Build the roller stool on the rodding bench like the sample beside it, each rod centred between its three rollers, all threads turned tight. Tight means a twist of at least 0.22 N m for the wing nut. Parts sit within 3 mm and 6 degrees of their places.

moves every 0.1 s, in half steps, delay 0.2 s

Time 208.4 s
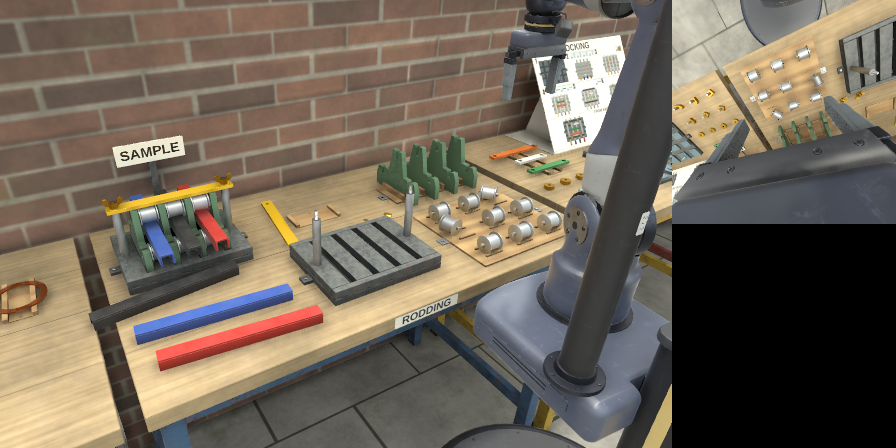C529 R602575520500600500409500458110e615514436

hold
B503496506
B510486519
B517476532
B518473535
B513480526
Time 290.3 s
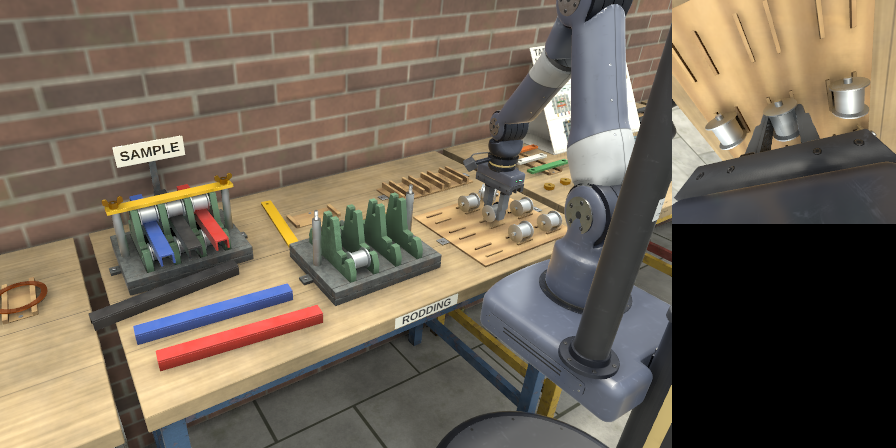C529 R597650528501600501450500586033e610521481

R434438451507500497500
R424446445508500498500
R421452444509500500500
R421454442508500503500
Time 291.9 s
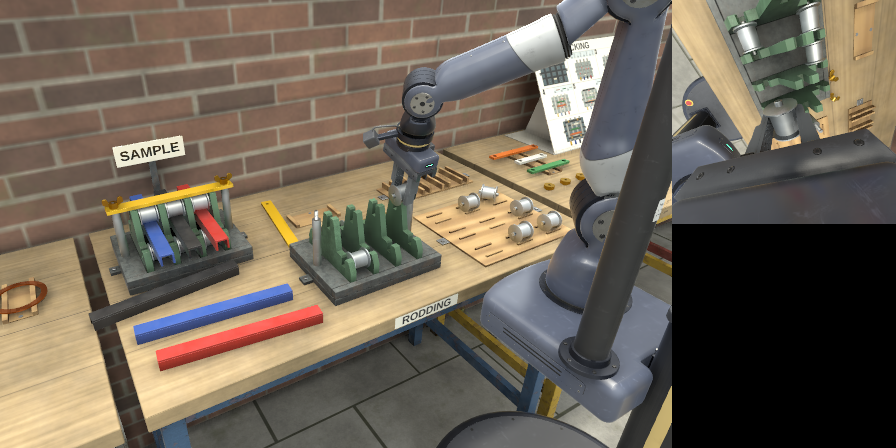C529 R531618480492597524450476583033e607515450

R476564487501498506500
R491552495501498506500
R499542498
R500526500501500502500
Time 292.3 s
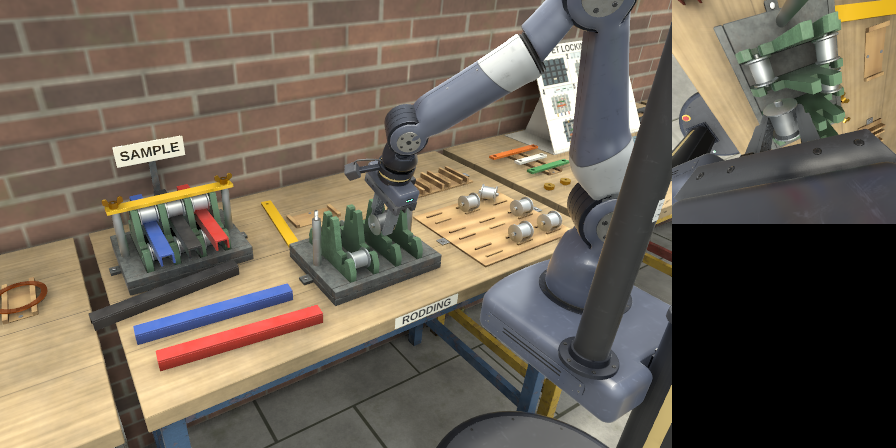C529 R523632475487596525451472583033e594518451

R500510500
hold
hold
hold
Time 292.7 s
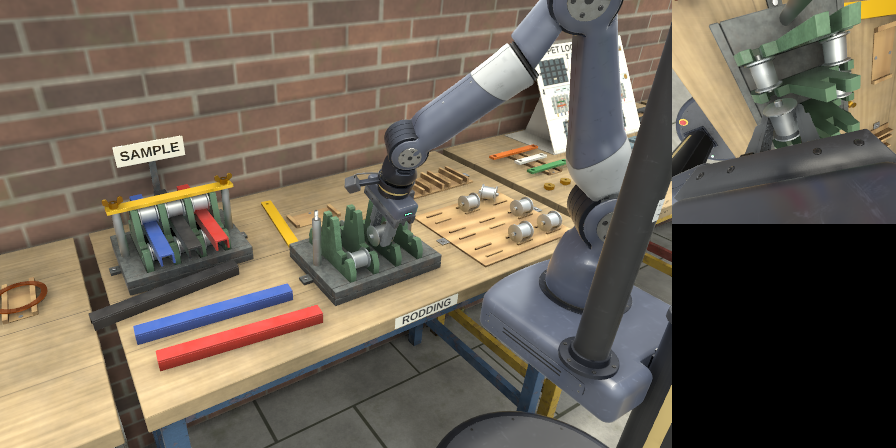C529 R522637475486596525451471582033e589519451

hold
hold
R503498501
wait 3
R504502500
R505506502500502500500
R505512502
R503518501
R502520499
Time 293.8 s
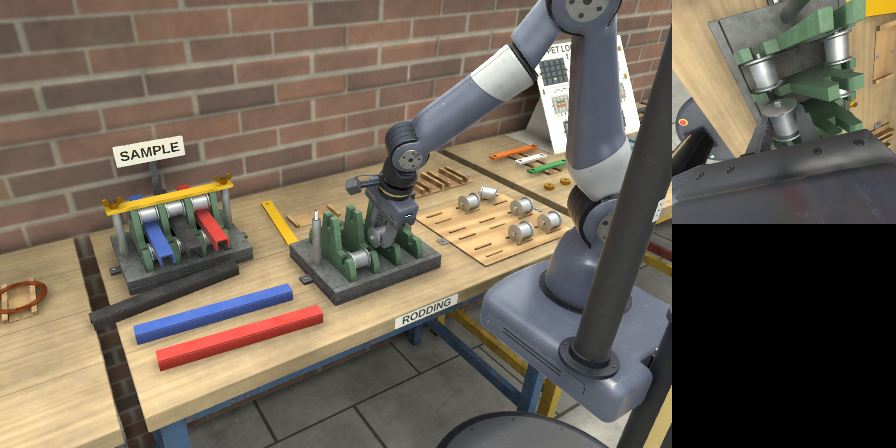C529 R523638475486596525452471583033e589519451

R502522499
R503522501
R503522501
R503522501
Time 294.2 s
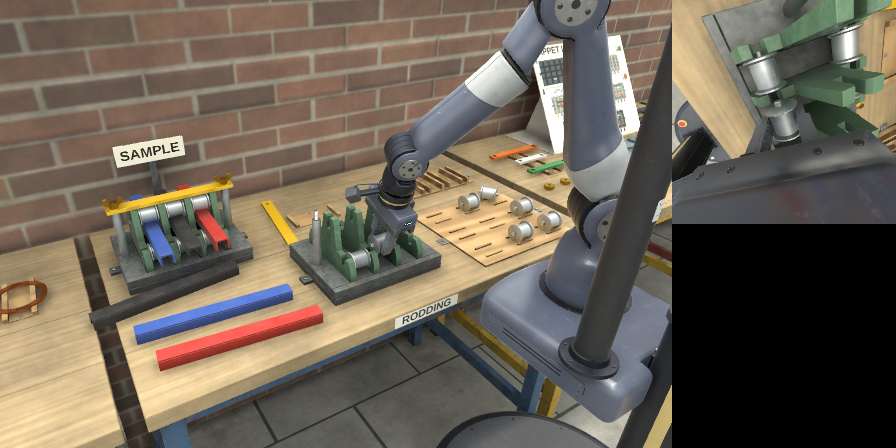C529 R523643475486596525452471583033e585521452

R502516499
R502508499
hold
hold
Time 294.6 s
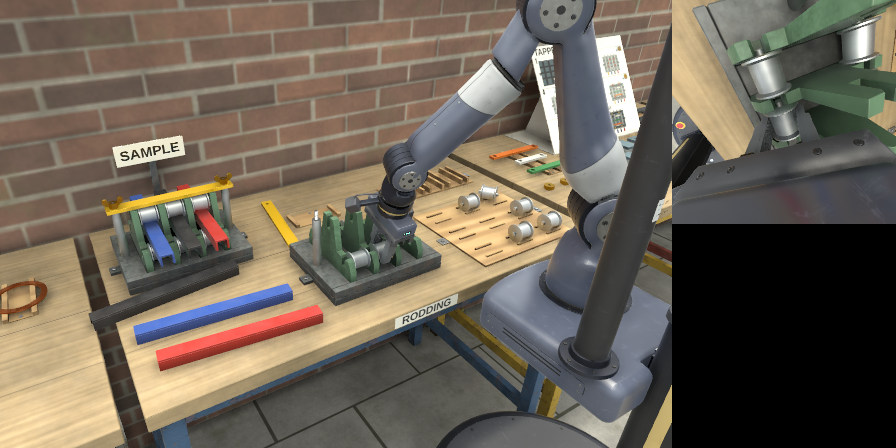C529 R523648475486596525452471583033e581523453

R503500501500500500517
hold
hold
hold
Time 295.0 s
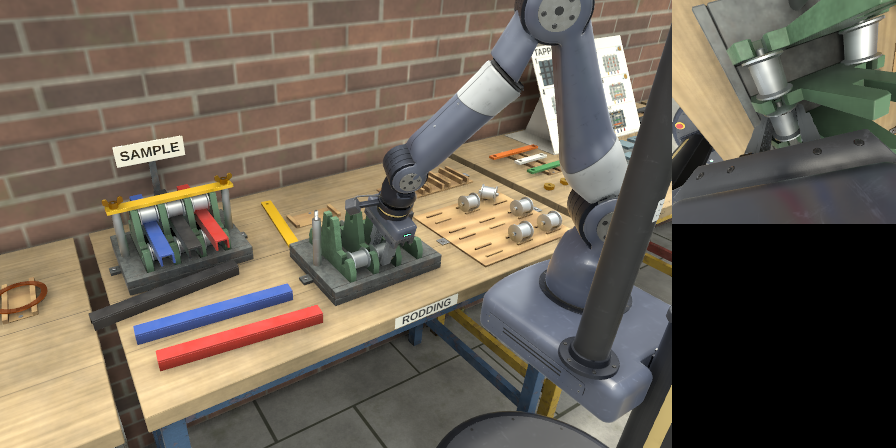C529 R523648475486596525452471583044e580523453

R502494499
R506476495
R509452491
R513426494
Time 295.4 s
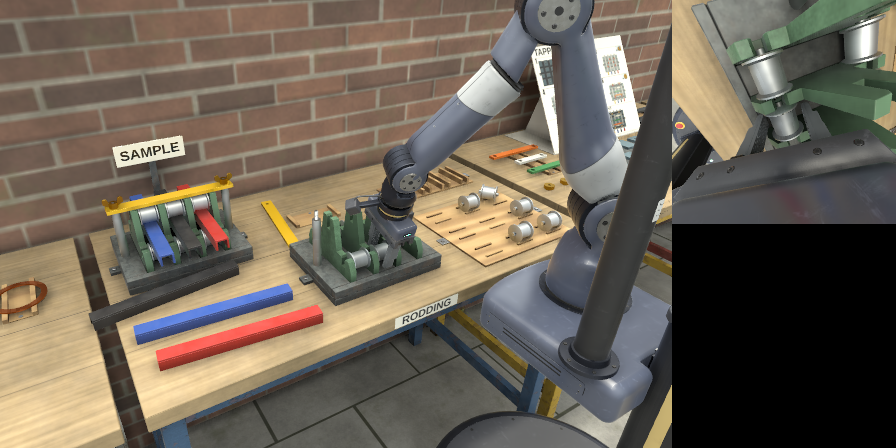C529 R523648475486596525452471583050e581523453

R513408500
R522404514
R533406529
R548424548501500497500
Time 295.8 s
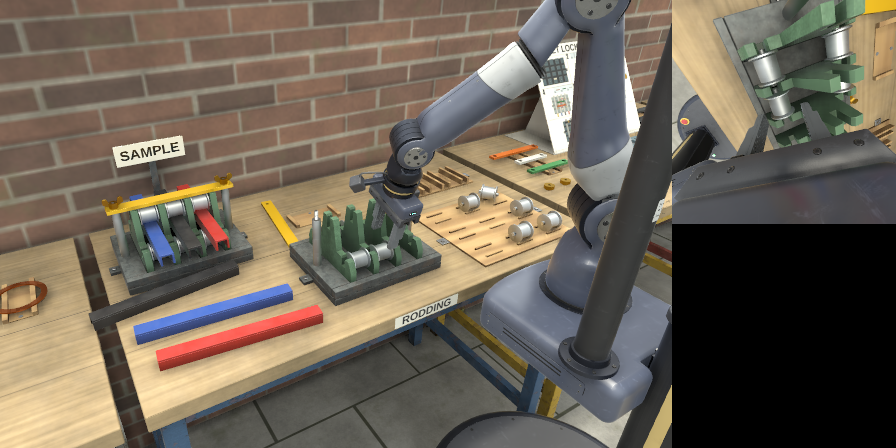C529 R525630474486596525452471583050e599516450

R560444563499502494500
R566470573498502490500
R569488578499502487500
R572506579497502488500
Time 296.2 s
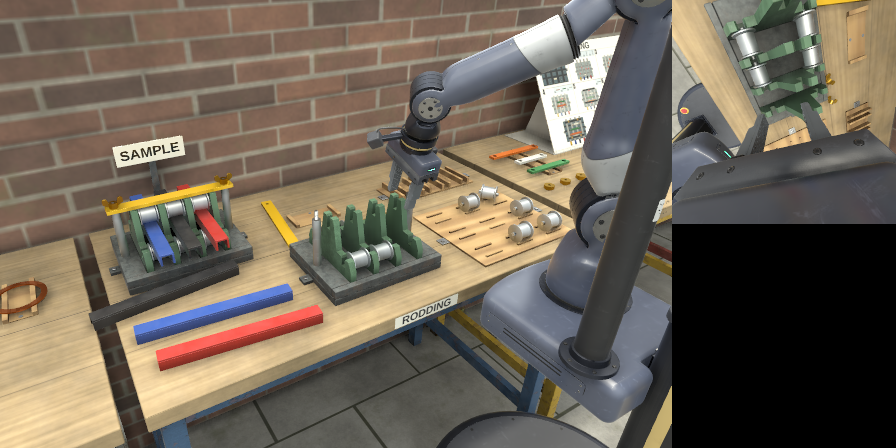C529 R534616484488596525452472583050e611514449

R571516582495502489500
R570524580494502487500
R567530579492502488500
R564536578491502491500
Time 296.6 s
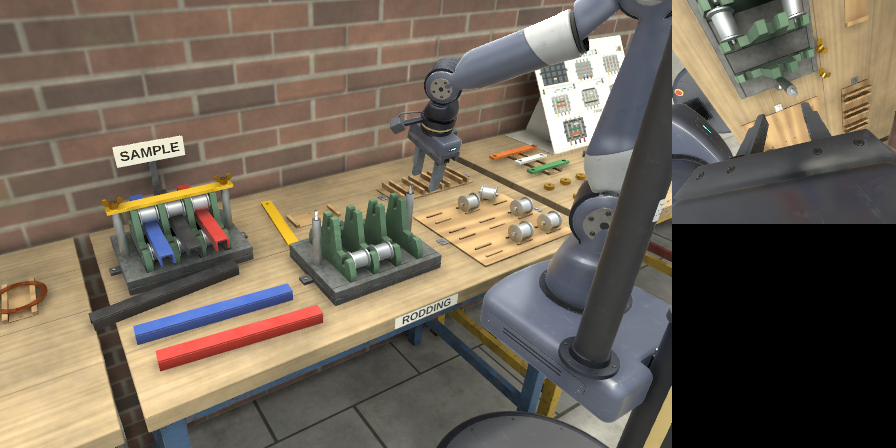C529 R549616501496598522451479585050e613514450

R564536578492502493500
R564536578490500493500
R564536576489500496500
R564538576488500499500
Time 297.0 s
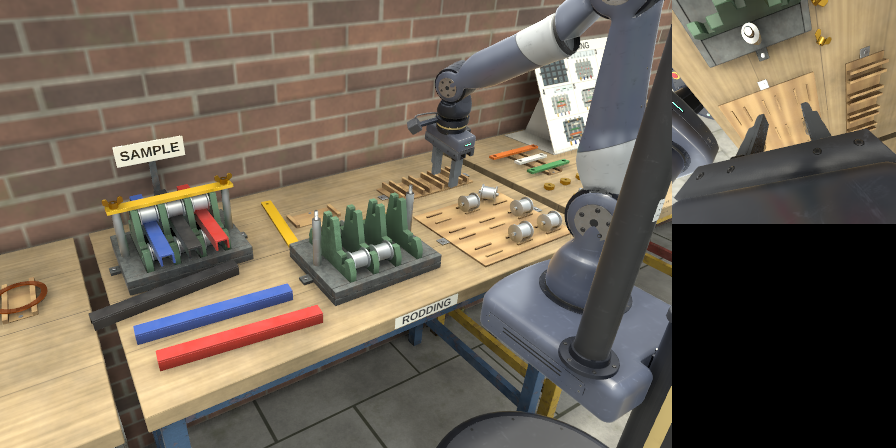C529 R563623518503599515451488586050e609515458

R564538576487498501500
R559538572488498503500
R551540564491498504500
R542542553495498504500
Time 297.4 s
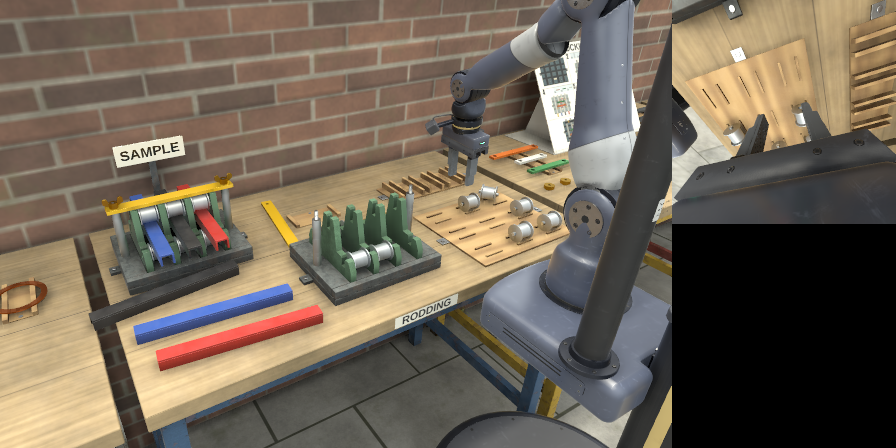C529 R577631535504600505450497587050e606519473

R531540539497498503500
R519536522
R509532511
R503518503
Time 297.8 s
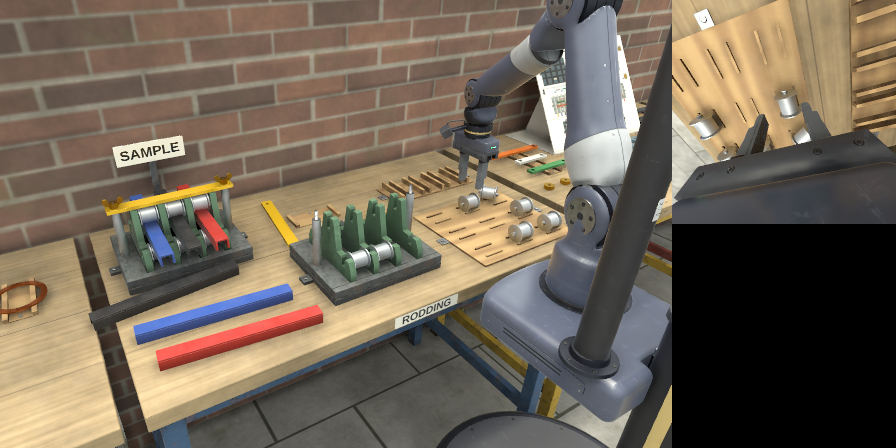C529 R586641547501600500449501586050e606524487

hold
R502500499
hold
hold
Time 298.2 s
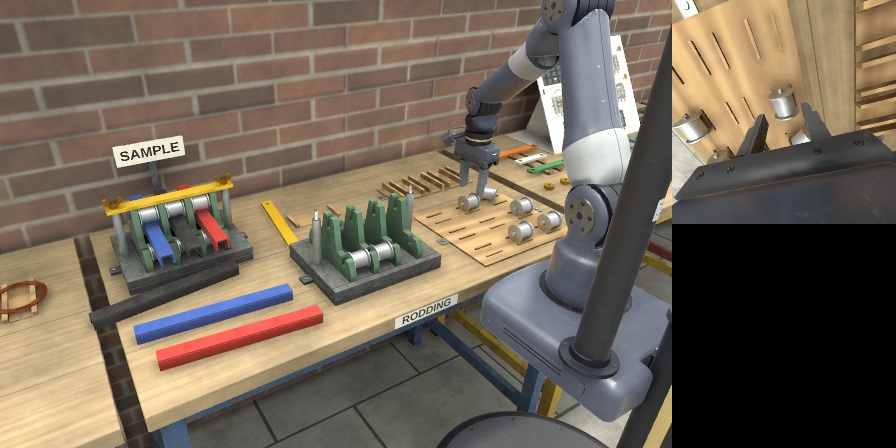C529 R587645548501600500449501586050e606526491

hold
R499498498
R498498496
hold
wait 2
